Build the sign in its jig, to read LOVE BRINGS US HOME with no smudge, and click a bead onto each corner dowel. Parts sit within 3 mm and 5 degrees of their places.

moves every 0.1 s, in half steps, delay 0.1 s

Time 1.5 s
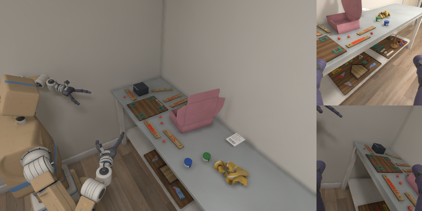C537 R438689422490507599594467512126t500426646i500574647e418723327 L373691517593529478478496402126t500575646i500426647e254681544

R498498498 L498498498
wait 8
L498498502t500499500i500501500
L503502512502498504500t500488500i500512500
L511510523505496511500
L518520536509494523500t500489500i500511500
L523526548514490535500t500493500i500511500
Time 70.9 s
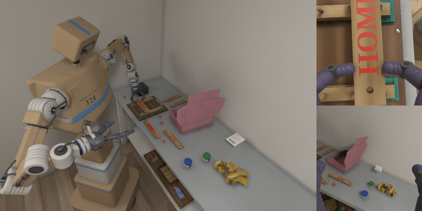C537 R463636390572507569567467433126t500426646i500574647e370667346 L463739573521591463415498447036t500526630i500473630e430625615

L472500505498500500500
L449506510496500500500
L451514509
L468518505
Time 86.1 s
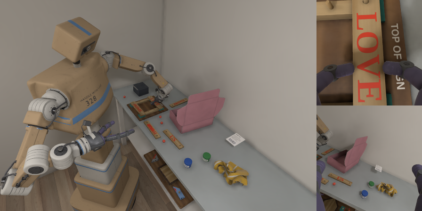C537 R463636390572507569567467433126t500426646i500574647e370667346 L499750585471583547585499553036t500526629i500473630e483653557

hold
Lt500493497i500511497
L498496502t500501500i500501500
L498494502t500502500i500498500
Lt500504500i500496500
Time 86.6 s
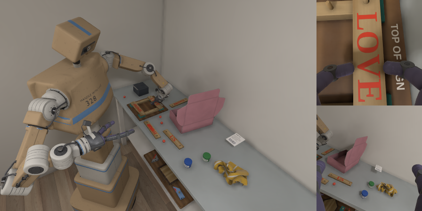C537 R463636390572507569567467433126t500426646i500574647e370667346 L499750585471583547585499553038t500527630i500472630e483653558

L496496500t500505501i500495501
Lt500505501
Li500498501
hold
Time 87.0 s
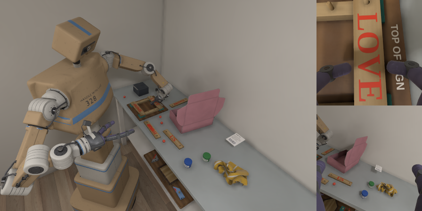C537 R463636390572507569567467433126t500426646i500574647e370667346 L499750585471583547585499553048t500532631i500468631e483652558

L498494500
L500480498
L502462498
L506440499497494490500
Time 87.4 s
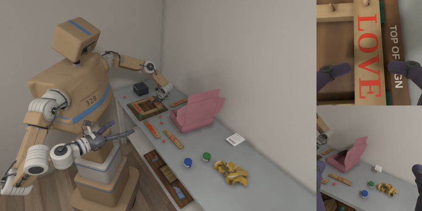C537 R463636390572507569567467433126t500426646i500574647e370667346 L500747585472583547585499553049t500533631i500468631e483651559

L510426501493490477500
L511428507488484463500
L511440511483476452500
L512452517480470448500
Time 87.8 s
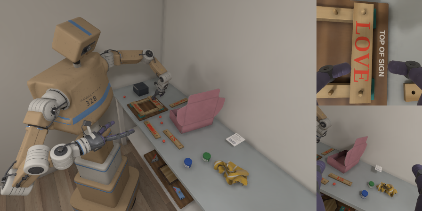C537 R463636390572507569567467433126t500426646i500574647e370667346 L503733585486591540578485561049t500533631i500468631e481636575

L516458520480466450500e430468596
L521466526479460452500
L524472532479454456500
L524476538480448462500
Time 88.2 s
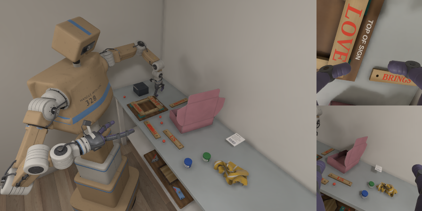C537 R463636390572507569567467433126t500426646i500574647e370667346 L508725590513596525549472583049t500533631i500468631e465629597

L528476539480444468500
L531476543481438472500
L531476543484436480500
L533476543486434485500
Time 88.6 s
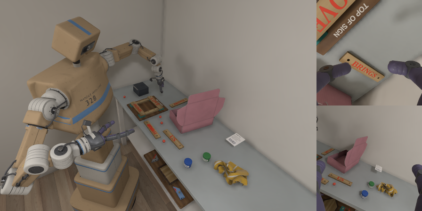C537 R463636390572507569567467433126t500426646i500574647e370667346 L515721599525595520502479598049t500533631i500468631e455630605

L537474544487432487500
L539474546489432489500
L539472548489434489500e535490474
L540470550489442489500e533490472
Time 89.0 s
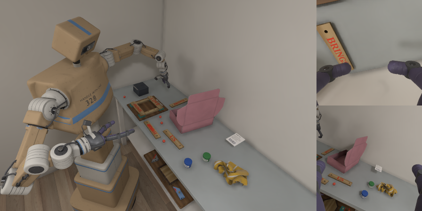C537 R463636390572507569567467433126t500426646i500574647e370667346 L523716609522595523452490587049t500533631i500468631e458629603

L537472548491452489500e533494474
L526478537493468491500
L517484522495484494500
L507490511
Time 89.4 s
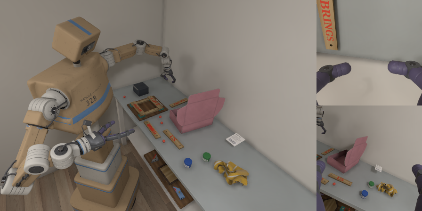C537 R463636390572507569567467433126t500426646i500574647e370667346 L531711618521595522427501568049t500533631i500468631e464628598

L500494502502498498500
hold
hold
hold
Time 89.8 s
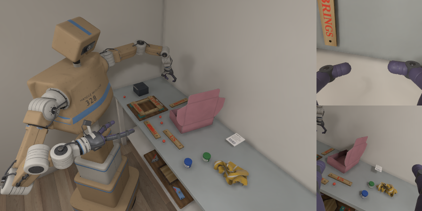C537 R463636390572507569567467433126t500426646i500574647e370667346 L532710619522595523426501567049t500533631i500468631e465628597

hold
hold
L498498498
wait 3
B498501495
B493505481
B487511464
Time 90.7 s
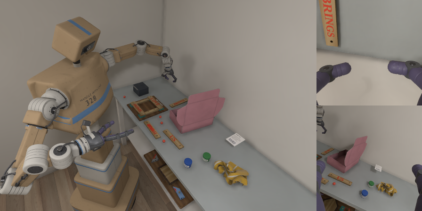C537 R461636389573507568566467433126t500426646i500574647e369667347 L533711617522595523427501568049t500533631i500468631e466628597

B482515451
B479517444
B481515447
B484512457
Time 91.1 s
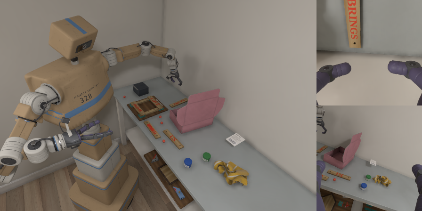C537 R441636389582507557555467424126t500426646i500574647e347667359 L546710604526595519438501578049t500533631i500468631e476628593

L502498496500500502500 B491507474
hold
hold
hold
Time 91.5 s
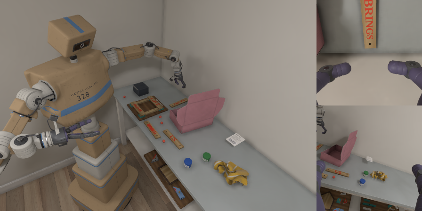C537 R434636389586507551550467420126t500426646i500574647e333667367 L552711596526595517443501582049t500533631i500468631e483628588

hold
hold
hold
hold
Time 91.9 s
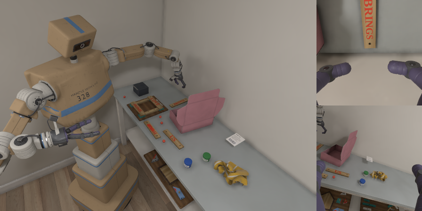C537 R433636389586507551550467420126t500426646i500574647e333667367 L552711596526595517443501582049t500533631i500468631e483628589

hold
hold
hold
R496502500 L496500500
R496514500e500514498 L498512500e502530498
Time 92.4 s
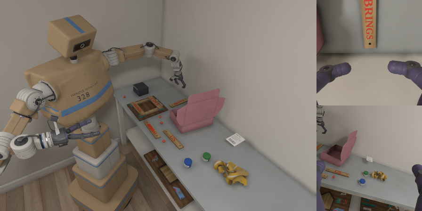C537 R433636389586507551550467420126t500426646i500574647e334667367 L552711596526595517443501582049t500533631i500468631e483628589

R498530500e502530498 L498528498e502556500
R498544500e500542500 L496544500e500568500
R498550500e498546504 L498550500e502566498
R496544500e500542502 L498544500e502558498
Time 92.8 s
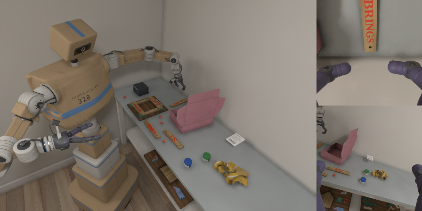C537 R434643389586507551550467420126t500426646i500574647e333673367 L552717596526595517443501582049t500533631i500468631e483638589

R496536500e502538498 L498534500e502552498
R496534500e502536496 L496532500e500554498
R496526500e503532494 L496524500e500550500
Re503518494 L496510500e502532498
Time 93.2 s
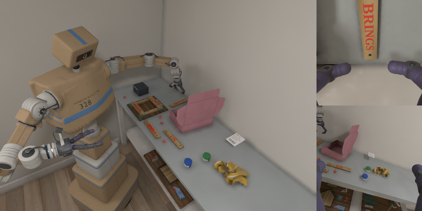C537 R434652389586507551550467420126t500426646i500574647e333682368 L552727596526595517443501582049t500533631i500468631e482650590

hold
hold
hold
hold
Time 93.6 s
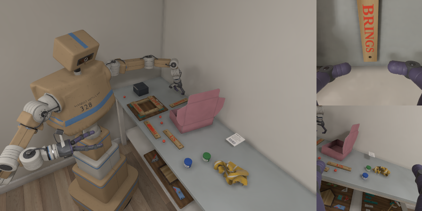C537 R433654389586507551550467420126t500426646i500574647e333685367 L552728596526595517443501582049t500533631i500468631e482654590

L498514500
L500534500
L502560502
L502580504
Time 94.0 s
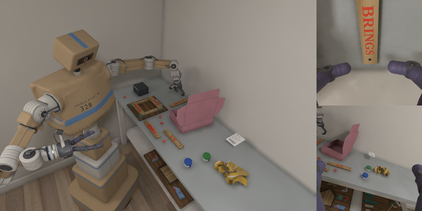C537 R433654389586507551550467420126t500426646i500574647e333685367 L552732596526595517443501582049t500533631i500468631e483655589

L505584506502500500500
L507574505
L504558504
L498544502500500500500
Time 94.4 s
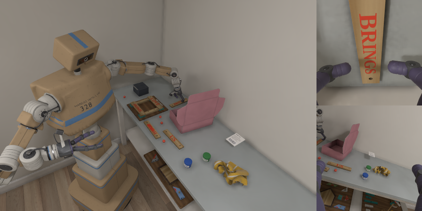C537 R434654389586507551550467420126t500426646i500574647e333685367 L554750597525595518443500582049t500533631i500468631e486664580

L500526502500500498500e517524434
L504510502e506516463
L502502502e501508488
L494502501e500504498
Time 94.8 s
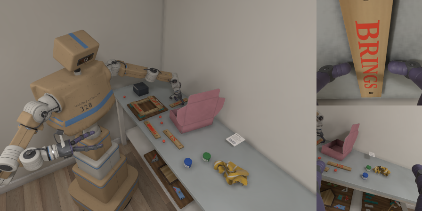C537 R434654389586507551550467420126t500426646i500574647e333685367 L555757598526595518443501582049t500533631i500468631e489669569

Le500502500
hold
Lt500499499i500501499
Lt500495499i500505499
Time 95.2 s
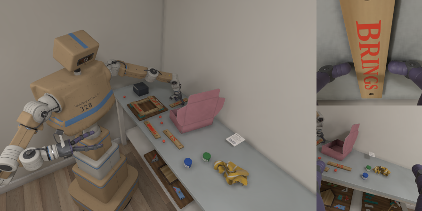C537 R433654389586507551550467420126t500426646i500574647e333685367 L555757598526595518443501582049t500533631i500468631e489670569

hold
Li500505500
Lt500493500i500505500
Lt500499500i500501500
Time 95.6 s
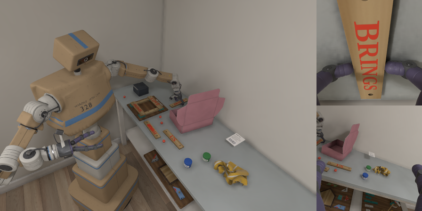C537 R433654389586507551550467420126t500426646i500574647e333685367 L555758598526595518443500582040t500529630i500472630e489670569

Lt500494498i500508497
Lt500491496i500516493
Lt500487494i500521490
hold
Lt500486494
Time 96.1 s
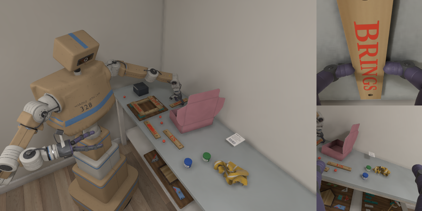C537 R433654389586507551550467420126t500426646i500574647e333685367 L555758598526595518443500582036t500527630i500474630e489670569

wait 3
L496494500
L496482500
L494470499
L490452497500502502500e481468564
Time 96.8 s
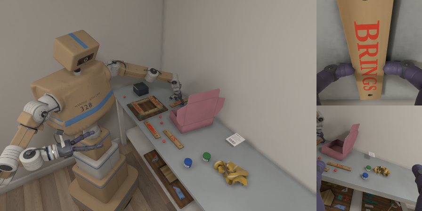C537 R434654389586507551550467420126t500426646i500574647e333685367 L555756598526595518443500582036t500526630i500474630e489669569

L490430501500506500500e479464569
L486422504500510500500
L476412503498522500500
L464400502498536500500
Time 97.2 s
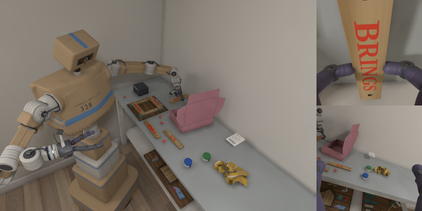C537 R433654389586507551550467420126t500426646i500574647e333685367 L554744599526595517446500584036t500526630i500474630e484661585

L439412509498546500500
L415440509498552500500
L400466503500558502500
L394482491500560502500
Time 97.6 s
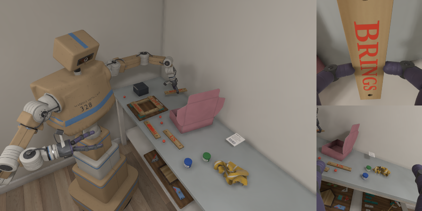C537 R433654389586507551551467420126t500426646i500574647e333685367 L542726600531595508475500597036t500526630i500474630e469651605

L397494481498562502500
L397498475496564502500
L398502471496562502500
L400502467496562502500
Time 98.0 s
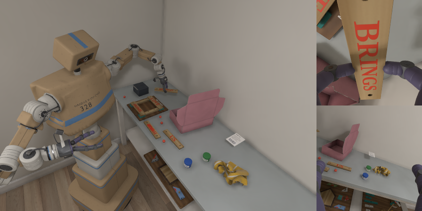C537 R433654389586507551550467420126t500426646i500574647e333685367 L520724597531595495520499598036t500526630i500474630e449641617

L402504465498562502500e439482515
L399508463498560502500e443482510
L397516461496556502500e450482505
L397524463498552502500e458484503
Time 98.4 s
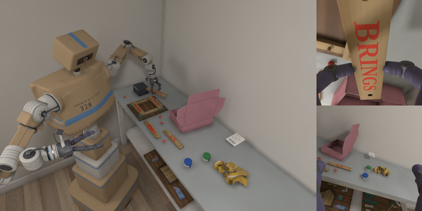C537 R433654389586507551550467420126t500426646i500574647e333685367 L499726589525595482561499579036t500526630i500474630e435635620

L410536466498542502500e470494503
L429550474498530502500
L454548483498518500500
L477538494
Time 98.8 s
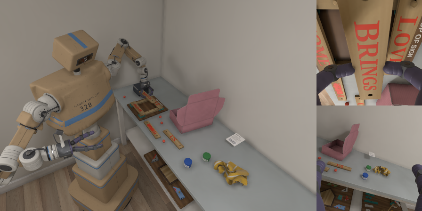C537 R433654389586507551550467420126t500426646i500574647e333685367 L480734582517595475583500556036t500526630i500474630e429634621

L492520499
L496504500500500500500
hold
hold
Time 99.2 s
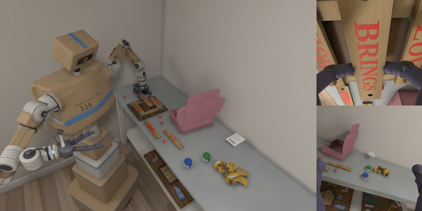C537 R433654389586507551550467420126t500426646i500574647e333685367 L477740581517595474584500554036t500526630i500474630e430636621

L526504495
L549510491502498498500
L543520491i500519493
L526526495
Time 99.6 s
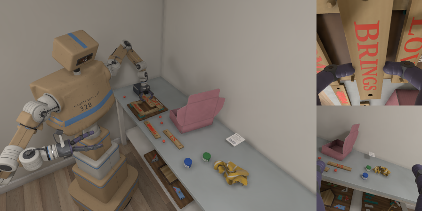C537 R433654389586507551550467420126t500426646i500574647e333685367 L482741580517595474584500554036t500526630i500474630e435638620

L510524499502500500500
L500518500
L498514500
L498512500
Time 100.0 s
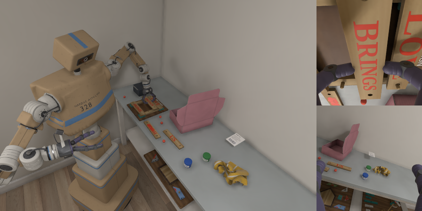C537 R433654389586507551550467420126t500426646i500574647e333685367 L486746579517595475584499554036t500526630i500473630e441641619

L496508500
L498506500
hold
L498500500
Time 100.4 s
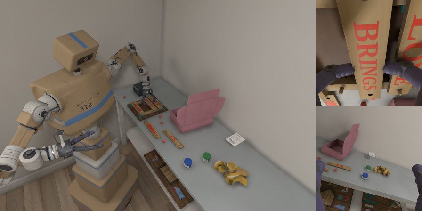C537 R433654389586507551550467420126t500426646i500574647e333685367 L486749579517595475584499554036t500526630i500473630e442642619

hold
hold
L498496500t500490495i500516494
Lt500497499i500506499
L498494500t500501500i500499500
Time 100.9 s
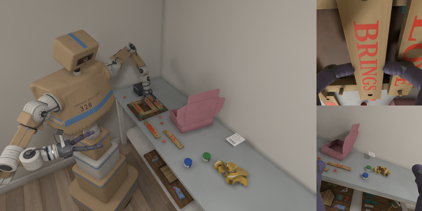C537 R433654389586507551550467420126t500426646i500574647e333685367 L486749579517595475584499554036t500526630i500473630e442642619

Lt500503500i500497500
Lt500505500i500495500
Lt500506501i500495501
Li500497501
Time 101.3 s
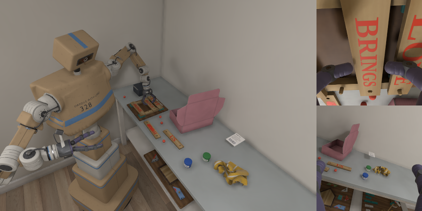C537 R433654389586507551550467420126t500426646i500574647e333685367 L486749579517595475584499554044t500530630i500470631e442642619

Li500499500
L498494500t500501500
L498482502
L500464500
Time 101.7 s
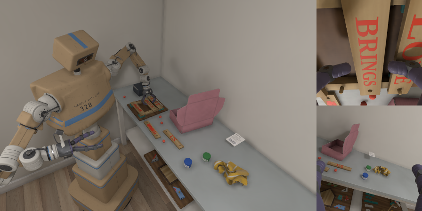C537 R433654389586507551550467420126t500426646i500574647e333685367 L486748579517595475584499554049t500533631i500468631e442641619

L509436491502500498500
L522414477508498497500e490490501
L542418459516498496500e528508495
L562434443521498494500
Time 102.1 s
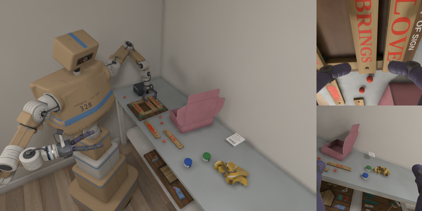C537 R433654389586507551550467420126t500426646i500574647e333685367 L489734576519596479583495555049t500533631i500468631e438639620

L573458432521496492500
L580474423519496488500
L577484417515496488500
L573490412509496489500
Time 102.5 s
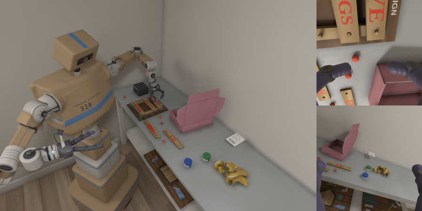C537 R434654389586507551550467420126t500426646i500574647e333685367 L506726562526596494581482555049t500533631i500468631e459646612

L564496406503498492500e592522418
L556498401497500494500e576504419
L545498398492500497500e560492427
L533504396486502502500e550484426
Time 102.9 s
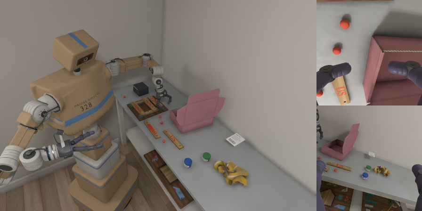C537 R433654389586507551550467420126t500426646i500574647e333685367 L520725541531595494580478556049t500533631i500468631e479652595

L523506395483502506500e541488431
L514508394481502510500e535502432
L508512390481502512500e532510426
L504516393483504512500e528514425
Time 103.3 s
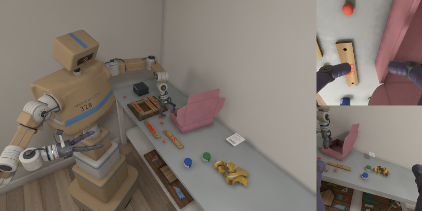C537 R433654389586507551550467420126t500426646i500574647e333685367 L525728517525595483581489557049t500533631i500468631e488650579

L502520405489502509500
L501526419493502507500
L500524448494502503500
L498518478496500500500
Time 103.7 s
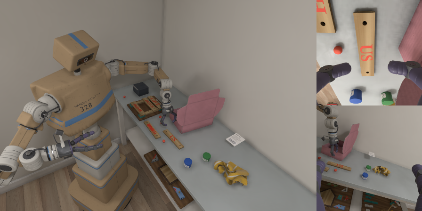C537 R433654389586507551550467420126t500426646i500574647e333685367 L525733497517595476583499556049t500533631i500468631e493653563

L497510494
hold
hold
hold
hold
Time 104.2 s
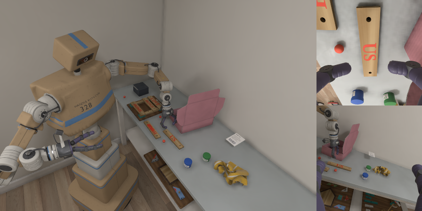C537 R433654389586507551550467420126t500426646i500574647e333685367 L525735495517595475583500556049t500533631i500468631e494655561

hold
L500498504
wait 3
L500510500
L502526496
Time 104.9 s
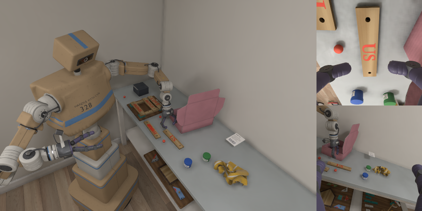C537 R433654389586507551550467420126t500426646i500574647e333685367 L526735495517595475583500556049t500533631i500468631e493655561

L503548494500502500500
L505562491
L503560492
L504552496
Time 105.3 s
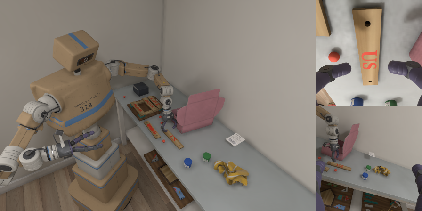C537 R433654389586507551550467420126t500426646i500574647e333685367 L527745493517595475583500556049t500533631i500468631e493660558

L502542498
L502532498
L500520498
L500512500
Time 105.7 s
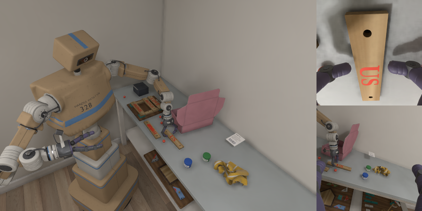C537 R433654389586507551550467420126t500426646i500574647e333685367 L528755492517595475583500556049t500533631i500468631e492666554

hold
hold
hold
Lt500495500i500505500
hold
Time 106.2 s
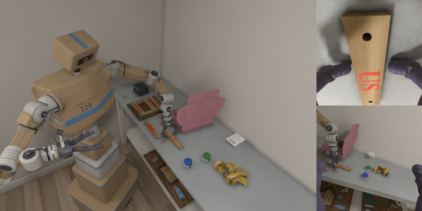C537 R433654389586507551550467420126t500426646i500574647e333685367 L528757492517595475583500556049t500533631i500468631e492667553

hold
Lt500494500i500505500
Lt500494500i500501500
Lt500495498i500508497
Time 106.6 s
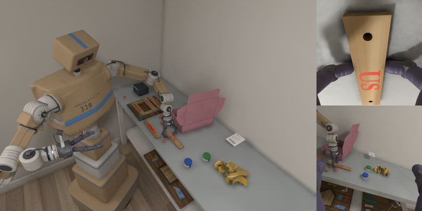C537 R433654389586507551550467420126t500426646i500574647e333685367 L528757492517595475583500556040t500528631i500472631e492667553

Lt500491495i500516492
Lt500488493i500523488
Li500521490
hold
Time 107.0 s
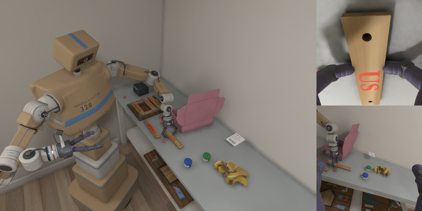C537 R433654389586507551550467420126t500426646i500574647e333685367 L528757492517595475583500556036t500526630i500473630e492667553

Lt500487494
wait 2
L498482502
L496462502
L490434503
